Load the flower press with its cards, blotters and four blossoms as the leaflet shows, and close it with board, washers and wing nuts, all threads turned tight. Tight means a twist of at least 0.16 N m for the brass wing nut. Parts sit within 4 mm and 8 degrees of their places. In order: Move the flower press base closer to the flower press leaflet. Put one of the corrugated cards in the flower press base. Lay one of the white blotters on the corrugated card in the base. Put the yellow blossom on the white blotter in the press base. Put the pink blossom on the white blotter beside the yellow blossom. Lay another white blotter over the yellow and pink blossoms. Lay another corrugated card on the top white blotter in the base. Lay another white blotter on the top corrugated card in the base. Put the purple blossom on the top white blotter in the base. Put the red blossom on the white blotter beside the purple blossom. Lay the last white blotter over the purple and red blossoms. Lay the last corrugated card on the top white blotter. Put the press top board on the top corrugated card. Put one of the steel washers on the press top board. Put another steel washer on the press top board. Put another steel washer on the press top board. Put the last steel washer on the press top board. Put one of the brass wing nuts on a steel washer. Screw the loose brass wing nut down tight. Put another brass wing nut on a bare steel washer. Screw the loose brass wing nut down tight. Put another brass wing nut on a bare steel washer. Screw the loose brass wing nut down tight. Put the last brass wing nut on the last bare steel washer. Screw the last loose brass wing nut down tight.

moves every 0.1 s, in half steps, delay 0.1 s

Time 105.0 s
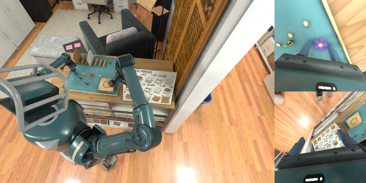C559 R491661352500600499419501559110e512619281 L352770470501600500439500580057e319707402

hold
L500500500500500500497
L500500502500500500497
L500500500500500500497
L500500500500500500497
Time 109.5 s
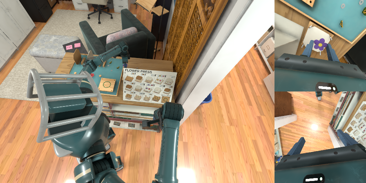C559 R533661297500600499459500591110e515620225 L482738467500600500487500599044e417699430

hold
hold
hold
hold
hold
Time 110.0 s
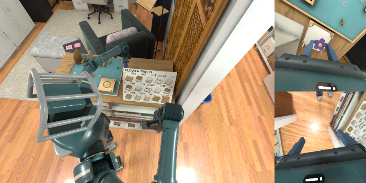C559 R532661297500600499459501591110e515619225 L480738467501600500487500599044e416699430

hold
hold
hold
L502510500500490500500
L504522499500478500500
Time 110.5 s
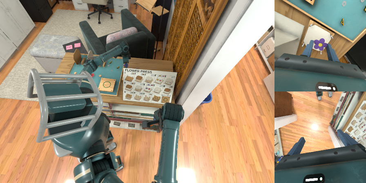C559 R532661297500600499459501591110e515619225 L481739467501600500483500599044e416699430

L506532497500466500500
L507540497500458500500
L507546497500456500500
L506544499500458500500
L504538499500468500500
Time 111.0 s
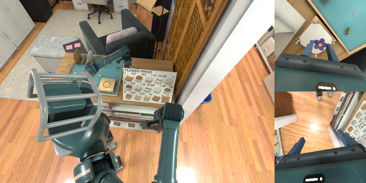C559 R532661297500600499459501591110e515619225 L482750466500600500448500586044e418705428

L502528500500478500500
L502516500500488500500
hold
hold
hold
L498520500
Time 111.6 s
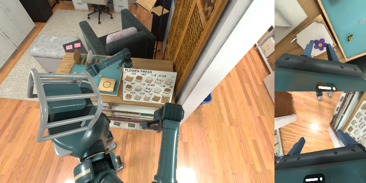C559 R532661297500600499459501591110e515619225 L483754466500600500439500580044e419707427

L498542502
L498546502
L500540502
L500526500
L500512500502498500510
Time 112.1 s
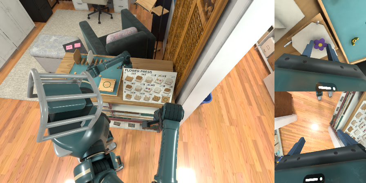C559 R532661297500600499459501591110e515619225 L483763466500600500440500580044e420710425

L500504500
L500502500500500500500
L500500500
hold
hold
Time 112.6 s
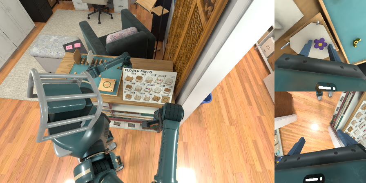C559 R532661297500600499459501591110e515619225 L483764466500600501439500579054e419710425

L500468500
L498436498500502500500
L489424494496510499500
L475430484491522496500
L451452479488536492500
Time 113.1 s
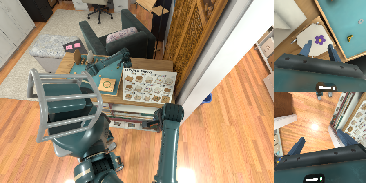C559 R532661297500600499459501591110e515619225 L480749465502600497446503584054e415705427

L430476475486546490500
L427492479490542490500e411462503
L430500487492534491500e413444502
L433504490495530493500e422442498
L435506492497526494500e437466490
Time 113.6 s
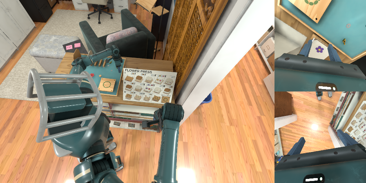C559 R532661297500600499459501591110e515620225 L460747460508599488480514597054e392693428

L436510496499522494500
L431512499499522496500
L417516501502524498500
L403520504506524497503
L395522506508524499500
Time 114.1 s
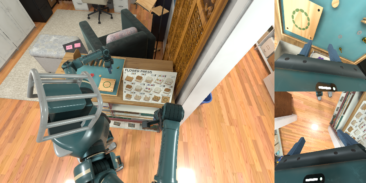C559 R532661297500600499459501591110e515620225 L439750460510599487503513599057e376698418

L393524506509524502500
L396524508509524504500
L396524508509524504500
L398524507509524506500e457498455
L398524509512524508500
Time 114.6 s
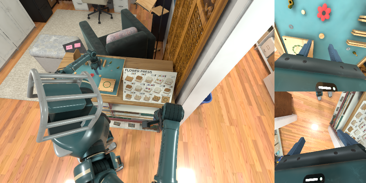C559 R532661297500600499459501591110e515620225 L410757462506600494526505596057e363702404

L412518508512522508500
L430514507508518509500e485516466
L460508504505510505500e498520480
Le500508492
L500500500500500502500
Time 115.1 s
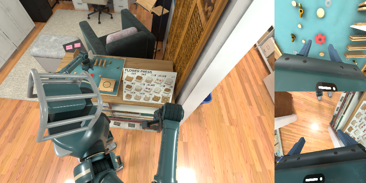C559 R531661297500600499459501591110e515619225 L394760463501600500539500592057e359704397

hold
L500504500
L500520498500498500500
L500538498
L500544500
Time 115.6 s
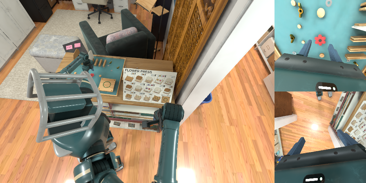C559 R532661297500600499459501591110e515619225 L394764463500600500538500592057e359706397

L500540500
L500526500
L500512500
L500504500
hold
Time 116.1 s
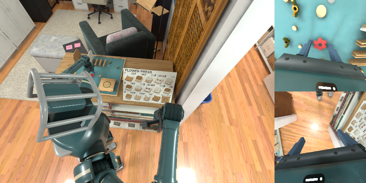C559 R532661297500600499459501591110e515619225 L394770463500600500538500592057e360707396

L500500500500500500497
hold
L500500500500500500497
hold
L500500500500500500497
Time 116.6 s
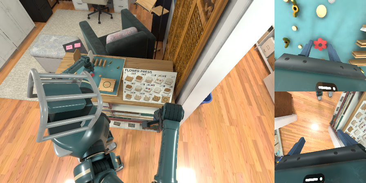C559 R532661297500600499459501591110e515619225 L394770463500600500538500592051e360707396

hold
L500500500500500500497
hold
L500500500500500500497
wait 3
L500466500
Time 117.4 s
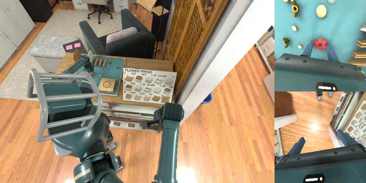C559 R532661297500600499459501591110e515619225 L394770463500600500538500592044e360707396

L504434499498500498500
L526426495488502490500
L550432495478504482500
L577444496474506481500
L597456496474508482500
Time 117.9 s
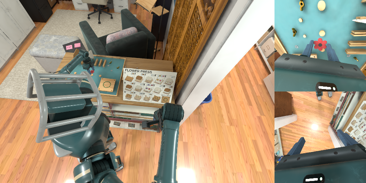C559 R531661297500600499459501591110e515619225 L402754462509599489540506591044e363703403

L605466496477510486500
L605476496484510491500
L607482498489510496500
L608486500493508497500
L600490501496506499500
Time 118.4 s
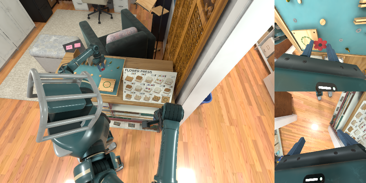C559 R531661297500600499459501591110e515619225 L431746461515595472549518585044e378697420

L594494501498506500500
L584498500500504502500e548452540
L567500501502502502500
L560502503e546508516
L562504505504502501500e554538508
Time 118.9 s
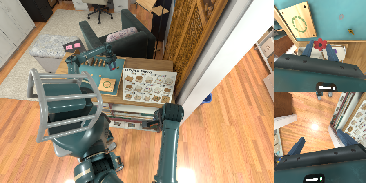C559 R532661297500600499459501591110e515619225 L454745461512595470552519583044e391689429

L578506504507502505500
L590506503507500505500
L598510504511498506500
L603516507516494509500
L601522507522490510500
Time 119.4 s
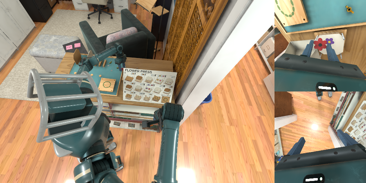C559 R532661297500600499459501591110e515620225 L477747462507597477552516584044e416700430

L597528508527486511500
L575530508526482509500
L546526508523484506500
L522516506515490503500
L507506503
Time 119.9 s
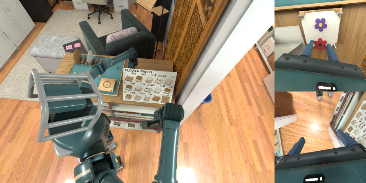C559 R532661297500600499459501591110e515620225 L497754464499600499539501592044e433703427

hold
hold
hold
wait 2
L498502500
hold
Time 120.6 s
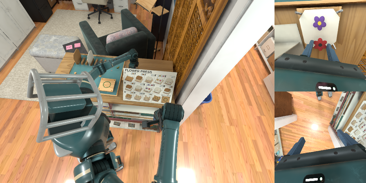C559 R532661297500600499459501591110e515620225 L497754464499600500539500592044e433703427

hold
L500520500502498500500
L500540498502498498500
L500542498
L502534500
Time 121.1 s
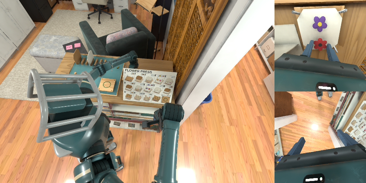C559 R532661297500600499459501591110e515620225 L497761464500600500538500593044e432706425

L502522500
L500512500500500500510
hold
hold
hold
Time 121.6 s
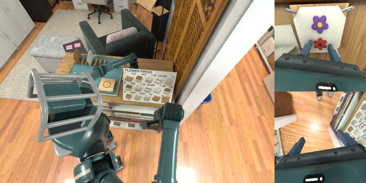C559 R532661297500600499459501591110e515620225 L497764464500600500538500593054e433707425

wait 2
L500474500
L500446500
L504428497
L511424492500504500500
L527426481502506498500
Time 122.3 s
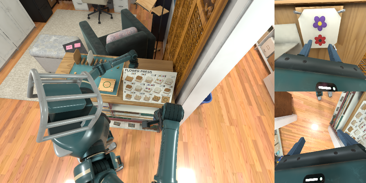C559 R531661297500600499459501591110e515620225 L498752464501600501538499592054e432703427

L541438470
L539452468498498500500
L530464476498494502500
L516480487
L506496497
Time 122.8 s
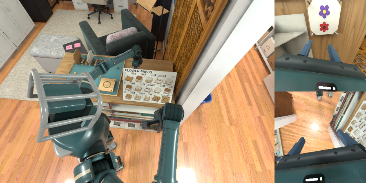C559 R532661297500600499459501591110e515620225 L507737457501600501538499593054e439700426

hold
hold
B499500501
B496501509
B491502524
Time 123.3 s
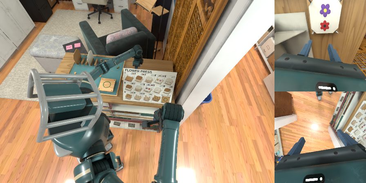C559 R531661297500600499458501591110e515620225 L506738457501600501538499593054e438700426

B485503540
B480503553
B476504562
B474504566
B475504564
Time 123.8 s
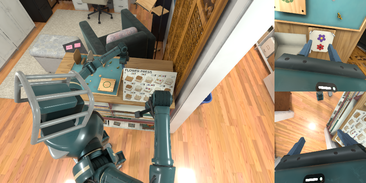C559 R520661313500600499442501582110e518620241 L466738466501600501520499598054e401700422

B478503558
B482503547
B487502534
B494501517
L502500500 B501502510
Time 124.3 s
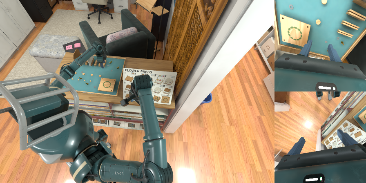C559 R506660327501600499428501570110e518620254 L425737467501600501501499600054e373700414

B507506520
B512511537
B514515548
B514515547
L500500500498500500500 B510511536
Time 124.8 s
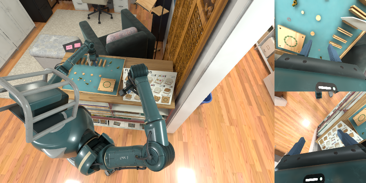C559 R502661346500600499420501560110e522620277 L404738475500600501489499599054e357700416

B505506518
hold
hold
hold
hold
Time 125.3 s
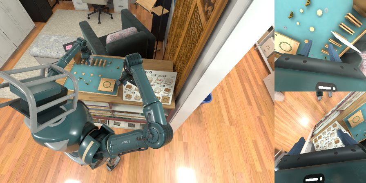C559 R499661353500600499418501557110e522620282 L395737477500600500485500599054e354699417

hold
hold
hold
L500488508504488499497
L497474519506474497500
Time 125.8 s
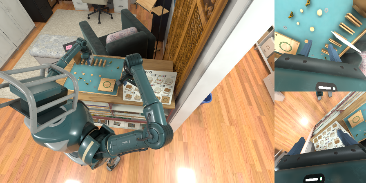C559 R499661353500600499418501557110e522620283 L395736478500600502481499598051e354699417

L495464529509460494497
L493462536511450494500
L491464538513446493497
L491470538513446492500
L489482539512444490497
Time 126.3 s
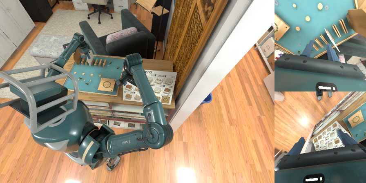C559 R499661353500600499418501557110e522620283 L393727488503599513439492579045e356696418

L487492539512442490500
L487502539512444488497
L487510537512446488500
L484520534510446488497
L486526531510450488500
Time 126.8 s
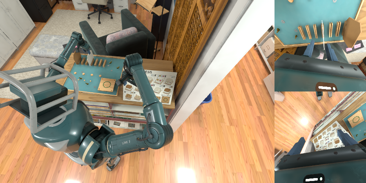C559 R499661353500600499418501557110e522620283 L389728498504597525406495535036e357697418

L488526525508462490497
L491522516507474493500
L496510509503486495497
hold
hold
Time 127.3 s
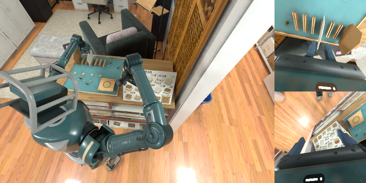C559 R499661353500600499418501557110e522620283 L387732502504595530401500513030e358699418

hold
hold
L501516506502500500500
L503534514502500502497
L503540516
L502532512
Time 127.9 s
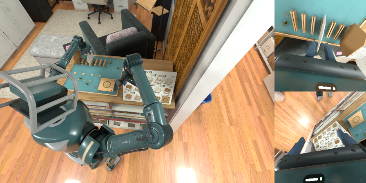C559 R499661353500600499418501557110e522620283 L388738504504595531401499513027e360699418

L501522506
L499510504
hold
hold
L500500500502500500473
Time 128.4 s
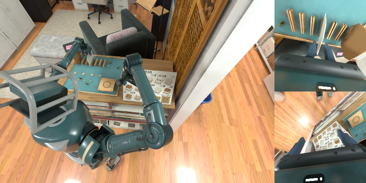C559 R499661353500600499418501557110e522620283 L388741505504595531401499513027e361699418

hold
L500500500
hold
hold
hold
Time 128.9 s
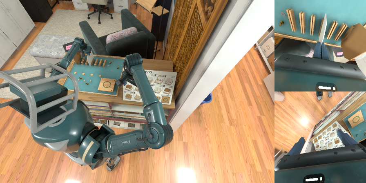C559 R499661353500600499418501557110e522620283 L388741505504595532401499513001e361700418

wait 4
L502500502
hold
hold
hold
L500474500
L504448499500500498500
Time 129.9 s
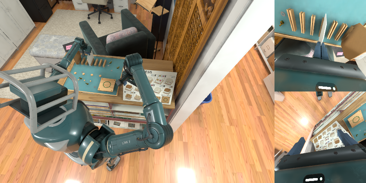C559 R499661353500600499418501557110e522620283 L388741505503595532401499513001e361699418

L519434494500500488500
L540434484498500476500
L564446474496500466500
L587464463495500460500
L596478459493502463500
